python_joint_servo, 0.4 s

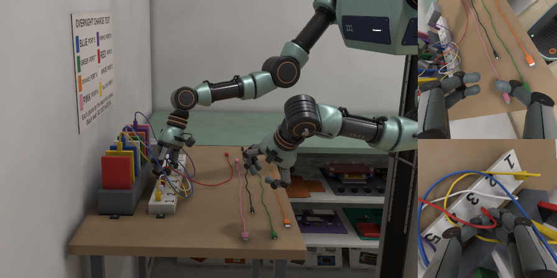R joints 34 -6 49 9 -63 -38, 658 -126 924, 33 23 -92, 72 57 40, 0, tips 0 -5 143, 12 11 148, -12 -3 143. L joints 0 6 104 43 -91 -43, 445 124 997, 14 -61 -78, -61 57 -55, 22, tips 0 20 129, 12 -19 130, -12 -19 130. Torso joints 909. Base. Camera 824 1142 1398, -23 -94 -27, -97 23 1
right.servo_j([0.589, -0.103, 0.853, 0.150, -1.099, -0.671])
right.gripper.move(0.000)
right.move_thumb(0.000, -0.005, 0.143)
right.move_index(0.012, 0.011, 0.148)
right.move_middle(-0.012, -0.003, 0.143)
left.servo_j([-0.008, 0.103, 1.808, 0.754, -1.596, -0.748])
left.gripper.move(0.022)
left.move_thumb(0.000, 0.020, 0.129)
left.move_index(0.012, -0.019, 0.130)
left.move_middle(-0.012, -0.019, 0.130)
torso.move(0.909)
base.move(0.000, 0.000, 0.000)

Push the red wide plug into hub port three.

right.servo_j([0.596, -0.099, 0.798, 0.157, -1.059, -0.680])
right.move_thumb(0.000, 0.020, 0.126)
right.move_index(0.012, -0.017, 0.133)
right.move_middle(-0.012, -0.018, 0.134)
left.servo_j([-0.003, 0.102, 1.803, 0.752, -1.598, -0.748])
